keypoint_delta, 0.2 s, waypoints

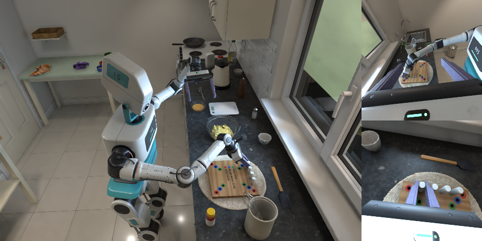R 350 1053 936, 60 80 2, 3 0 -100, 21. L 91 707 1131, 13 43 -90, -99 4 -12, 128. Base. Camera 2019, -2 61 79, 100 4 0

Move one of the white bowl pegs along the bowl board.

R496485499501500480500500521 L500500500 B500500500
